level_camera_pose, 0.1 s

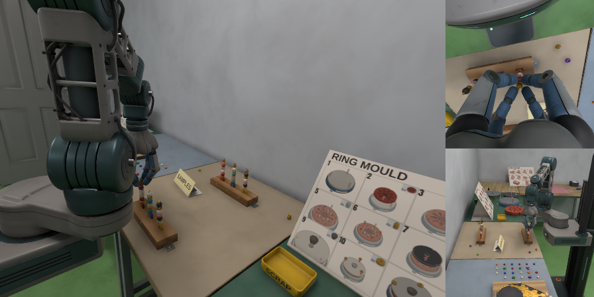R -236 314 607, 0 100 1, 26 -1 96, 18, tips 0 -18 157, 18 0 157, 0 19 158, -18 0 157. Base. Camera 442, 2 31 95, 100 -7 0
R441578402500600501526499596018t500500500i500500500m500500500r500500500 B500500500

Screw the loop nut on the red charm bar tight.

R441578402500600501476499597018m500500499
